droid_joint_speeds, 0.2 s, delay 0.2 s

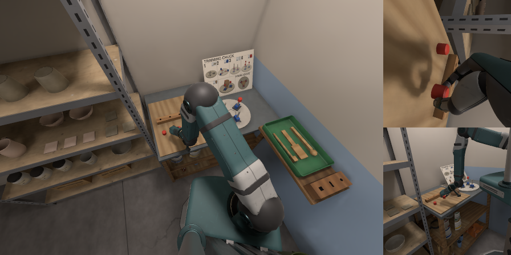R joints -42 57 119 -51 -59, 478 351 61, 70 -6 -71, 8 100 0, 12, tips 15 28 124, 15 65 125, 6 44 69. Torso joints 732. Camera 7 185 869, 52 9 -85, 17 -99 0

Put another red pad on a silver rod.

[0.36, -0.26, 0.43, -0.18, 0.02, 1.00, 0.000, 0.000, 0.000, 0.000, 0.000, 0.000, 0.000, 0.000, -0.005, 0.000]
